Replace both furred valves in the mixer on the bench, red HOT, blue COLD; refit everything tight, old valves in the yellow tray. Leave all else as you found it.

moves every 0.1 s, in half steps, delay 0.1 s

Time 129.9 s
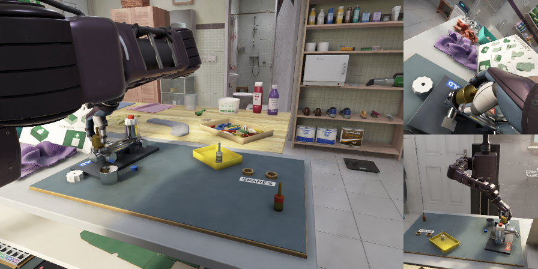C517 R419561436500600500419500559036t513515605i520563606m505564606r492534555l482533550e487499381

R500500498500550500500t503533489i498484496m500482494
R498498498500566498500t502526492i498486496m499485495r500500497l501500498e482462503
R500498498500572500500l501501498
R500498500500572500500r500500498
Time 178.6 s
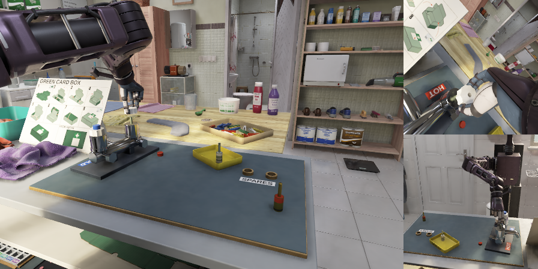C517 R439544466500600500518500598036t513514604i520563606m505563605r492536547l482535542e464487382

R542566419m500492498e561516444
R539582425t501516497
R534594432
R528598444
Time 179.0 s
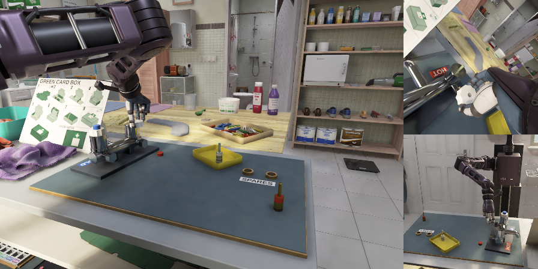C517 R447555451500600500518500598037t513513604i520562605m505563605r492536547l482535542e475489372

R524600455500500500500
R516590466
R510574478e507542493
R502554489t500508499i499496499m500496499
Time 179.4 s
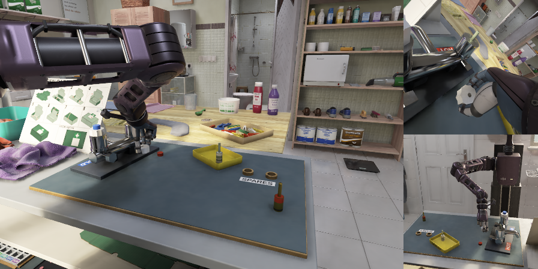C517 R453574442500600500518500598037t513513604i520562605m505563605r492536547l482535542e480500367

R499540496t500500501i500499500m500499500
R498524498t500498500i500502500m500502500
Rt500497500i500504500m500505500
Rt500493499i500510500m500510500r500500501l500499501
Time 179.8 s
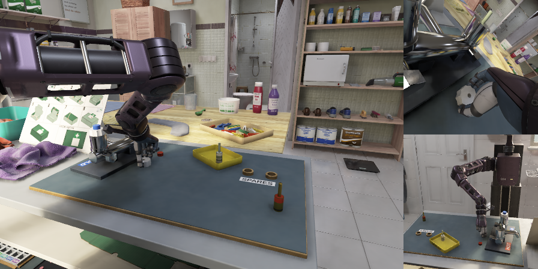C517 R453583441500600500517500598040t513511605i520564605m505564605r492536547l482535542e480506367

Rt500494500r500498505l500498504
Rt500497500i500505500m500505500r500499504l500499503
Rr500498503
R498484500r500500504l501500504
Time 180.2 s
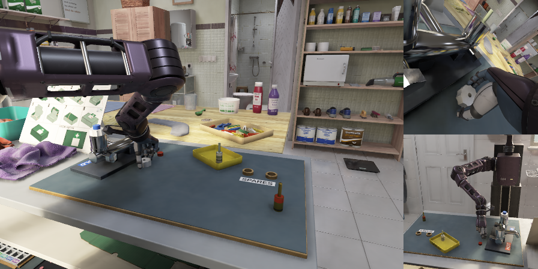C517 R453583441500600500518500598055t513505605i520572605m505573605r492534551l482533546e480506367

R496464501t499498500i500502500m500502500
R495436505
R490418510r500500502e500444498
R484402523l500500501
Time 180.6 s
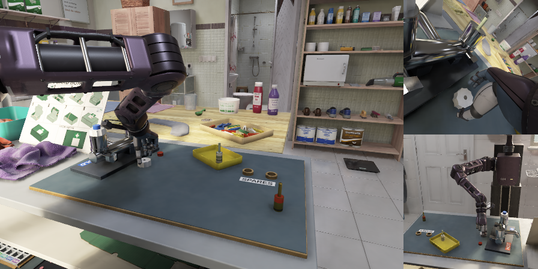C517 R453575442500600500518500598058t512504605i520574605m505574605r492534554l482533549e481499366

R476400537
R469402553
R463410562
R456420569e448460549
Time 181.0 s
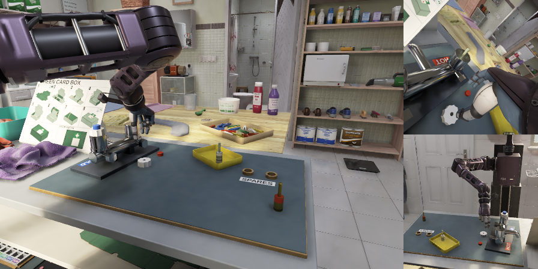C517 R449558448500600500517500598058t512503605i520574605m505575605r492534556l482533550e477491369

R453434574
R453456574
R460480567
R470502548500500500500
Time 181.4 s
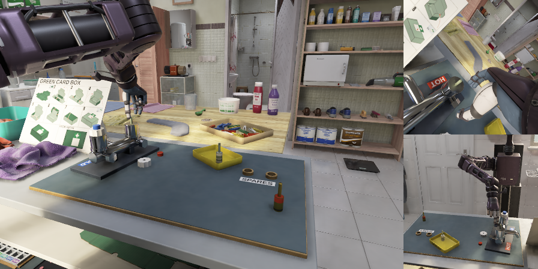C517 R440545463500600500518500598058t512503605i520574605m505575605r492534556l482533550e464486382

R481512530
R490512512
hold
hold
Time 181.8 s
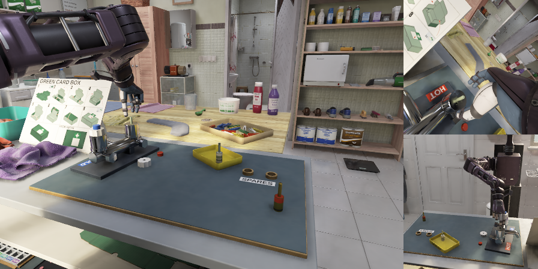C517 R437547469500600500517500598058t512503605i520574605m505575605r492534556l482533550e460489385

hold
R498512500
R498526500
R498544500
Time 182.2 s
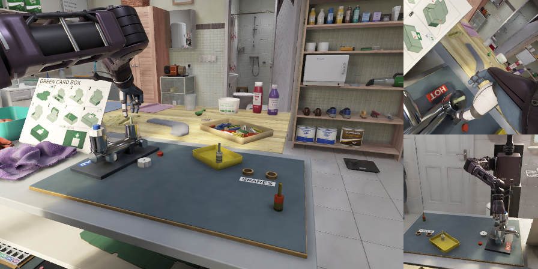C517 R437548469500600500517500598058t512503605i520574605m505575605r492534556l482533550e460490385

R500552498t500504500i500495500m500495500
R500550498e495522507
R498540498t500504500i500495500m500495500
R496520499t500504500i500495500m500495500
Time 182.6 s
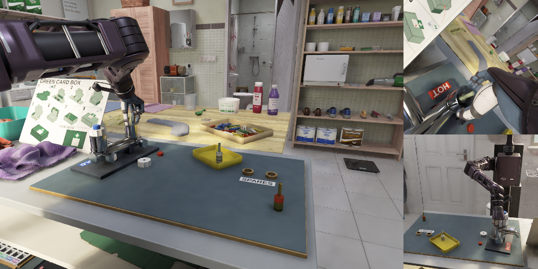C517 R438557469500600500517500598052t512506605i520571605m505571605r492534556l482533550e460494386

R496508499t500504500i500495500m500495500
R498500498t500504500i500495500m500495500
Rt500502500i499499500m500499500
Rt501509499i499497499m500497499r500500499l500500499
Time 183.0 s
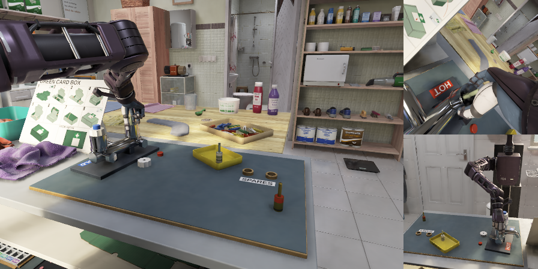C517 R437560469500600500517500598045t512508605i520566606m505566606r492534556l482533550e459495387

Rt501515498i499494499m500494498r500500497l500500498
Rt501516498i499493499m500493498
R498492498t501516498i499491499m500491498l501500498
R498478498t500516498r500500498l501500498
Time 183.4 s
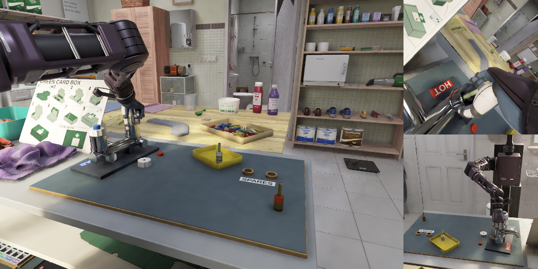C517 R437560469500600500517500598043t513510604i520566605m505566605r492534553l482533548e459495387

R498462498r500500498
R498450498r500500498l500500498
R498442498
R498436498r500500498l500500498
